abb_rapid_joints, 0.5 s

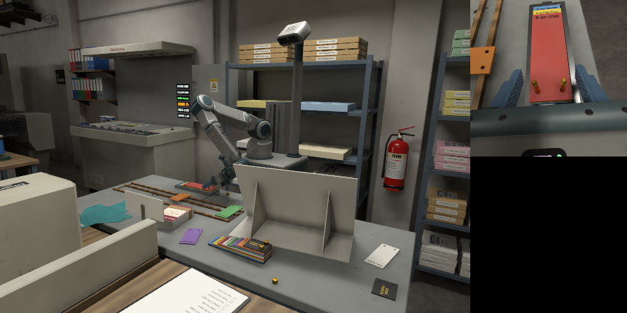R joints 24 65 45 133 -95 98 6, 397 -81 47, 8 -83 -55, -100 -10 0, 69. Torso joints 614. Base. Camera 1503 926 539, -77 -59 -23, -61 79 1
MoveAbsJ [24.4,65.5,45.2,133.1,-94.9,97.7,5.7], vmax, fine, tool0;
g_MoveTo 69.0;
Set_torso [614.3];
Set_base [0.0,0.0,0.0];

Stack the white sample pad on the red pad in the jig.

MoveAbsJ [16.1,59.0,51.9,135.0,-93.4,97.1,-2.2], vmax, fine, tool0;
g_MoveTo 81.7;
